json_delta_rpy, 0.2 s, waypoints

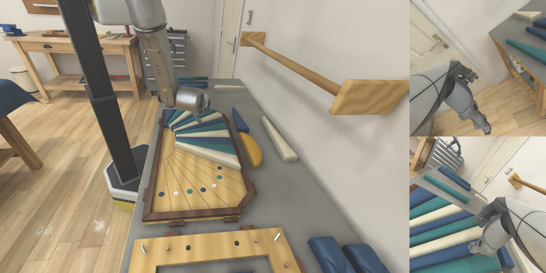R 205 -490 904, 30 19 -93, 69 63 35, 45, tips 14 20 134, 25 81 136, 7 81 135, -11 82 131. L 481 398 974, 0 0 -100, -91 42 0, 104, tips 9 10 133, 25 -112 135, 6 -113 135, -11 -113 131. Base. Camera -188 -1036 1296, 49 63 -61, 81 -58 5

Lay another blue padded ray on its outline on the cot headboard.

{"right": {"position": {"x": 27.6, "y": 65.3, "z": -0.3}, "rotation": {"roll": -1.3, "pitch": 1.6, "yaw": 1.7}, "thumb": {"thumb_x": -0.4, "thumb_y": 0.2, "thumb_z": -0.1}, "index": {"index_x": 0.0, "index_y": -0.1, "index_z": 0.0}, "ring": {"ring_x": 0.1, "ring_y": -0.8, "ring_z": 0.0}}, "left": {"position": {"x": 0.1, "y": 0.1, "z": -0.1}, "rotation": {"roll": -0.1, "pitch": 0.0, "yaw": 0.0}}, "base": {"forward": 0.0, "left": -0.3, "turn_left": 0.0}}
